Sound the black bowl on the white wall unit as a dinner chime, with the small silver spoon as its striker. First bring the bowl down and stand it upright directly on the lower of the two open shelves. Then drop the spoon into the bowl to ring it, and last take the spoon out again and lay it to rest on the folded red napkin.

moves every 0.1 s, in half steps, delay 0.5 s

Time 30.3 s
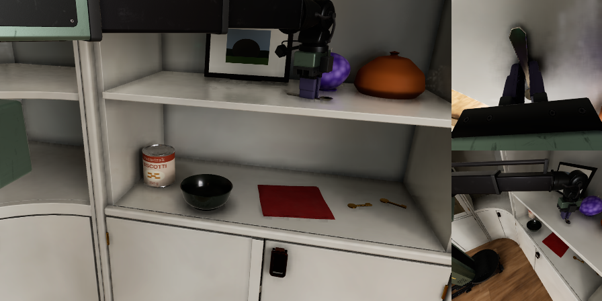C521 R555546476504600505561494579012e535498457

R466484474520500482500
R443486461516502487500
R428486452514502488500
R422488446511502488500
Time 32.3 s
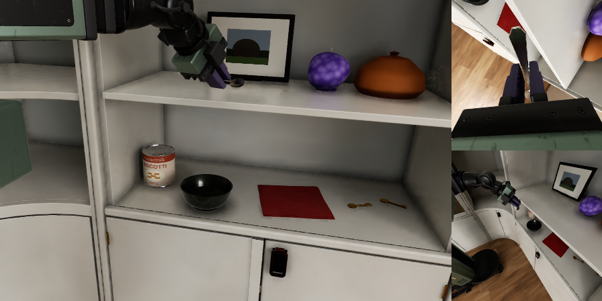C521 R499532437547571553544430556012e460498393

R500510500e500510500
R500520500e500520500
R500528500e500528500
R500536500e500536500
R500544500e501540502
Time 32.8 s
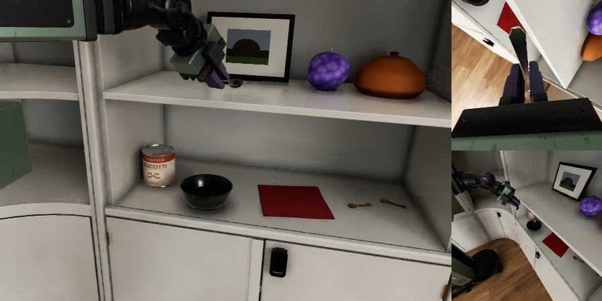C521 R499532437547571553544429556012e459498392

R500550500e502542503
R500556500e503542505
R500554500e503542505
R500554500e502542503
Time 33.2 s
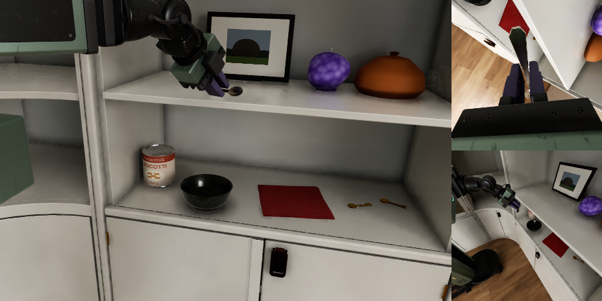C521 R499537437547571553544429556012e459502392

R500550500e501542502
R500550500e500542500
R500552500e501542502
R500552500e501542502
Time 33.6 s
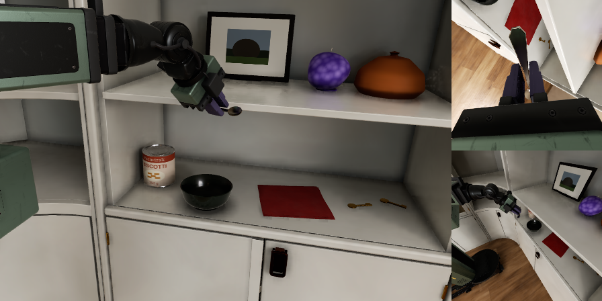C521 R499548437546572552544430557012e459512393

R500552500e501542502
R500552500e501542502
R500552500e501542502
R500552500e500542500
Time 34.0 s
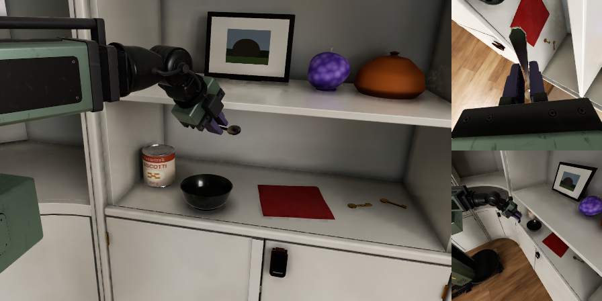C521 R499558437546572552544431557012e460522393

R500552500e500542500
R500552500e500542500
R500550500e500542500
R500550500e500542500
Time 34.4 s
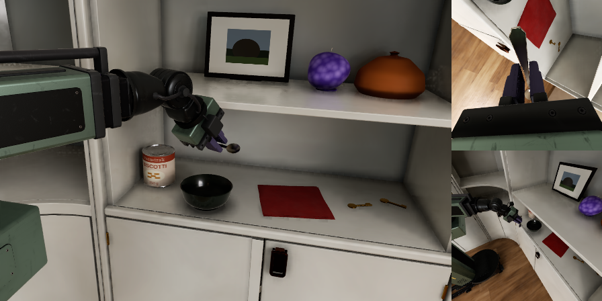C521 R499568437546572552545431557012e460532393

R500552500e500542500
R500552500e501542502
R500552500e500542500
R499550498e500542500
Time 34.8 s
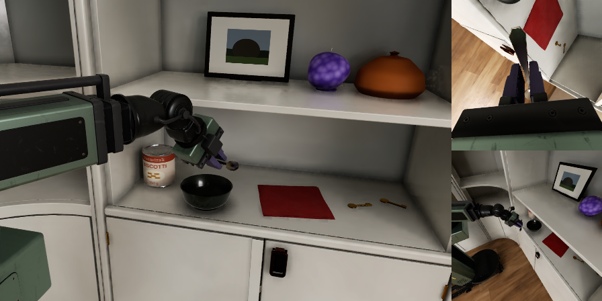C521 R499578437546572552545431557012e460542393

R499550498e500542500
R500550500e500542500
R501550502e501542502
R500546500e500542500
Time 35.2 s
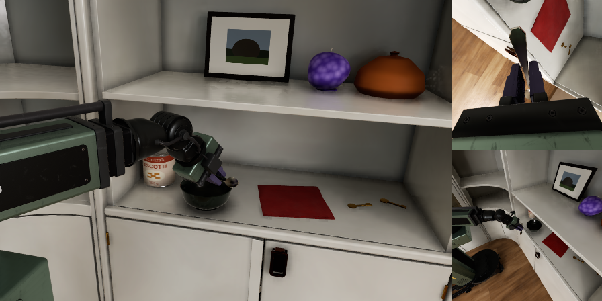C521 R499588437546572552545431557012e460552393

R500538500e498542497
R500528500e498532497
R500518500e500518500
R500508500
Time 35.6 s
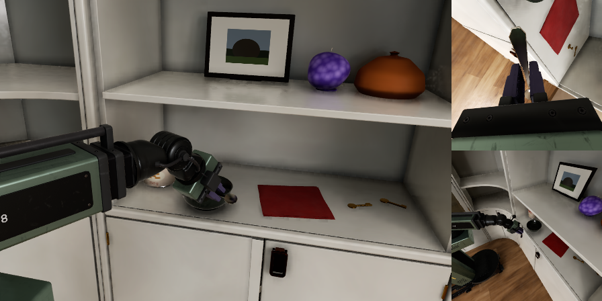C521 R499598437546572552544431557012e460562393

hold
hold
hold
R498502511500498500500
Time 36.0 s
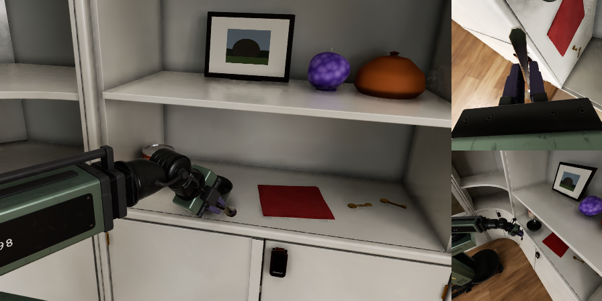C521 R499605437547571553544429556012e459571392

R495502529501496502500
R492500553504492502500
R486496574506488506500
R483496588506488506500
R482496593507488503500
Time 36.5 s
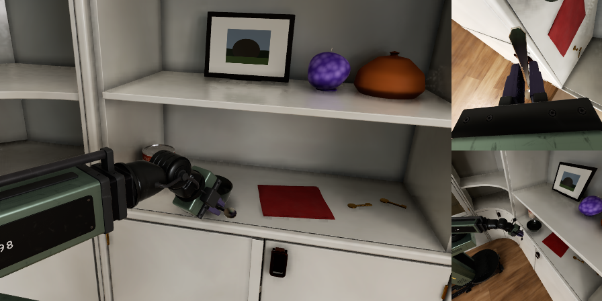C521 R499606437547571553544429556012e459571392

R484498592506488501500
R485498586503490501500
R485498579501492497500
R486498569499494496500
